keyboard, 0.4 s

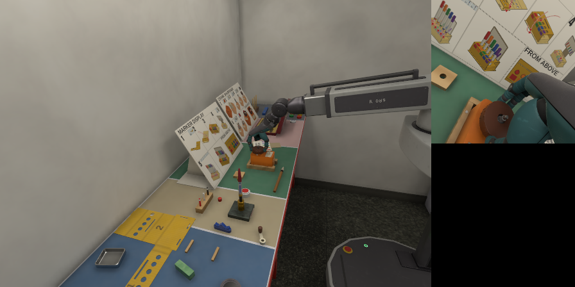R 157 524 999, 5 100 -4, -85 6 52, 49, tips 15 15 122, 25 78 123, 6 79 123, -8 29 65, -16 31 57. Base. Camera 1413, -4 43 90, 100 9 0

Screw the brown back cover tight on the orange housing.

> d1 f1 e49 x15 thumb 1 -1 1 index -1 0 1
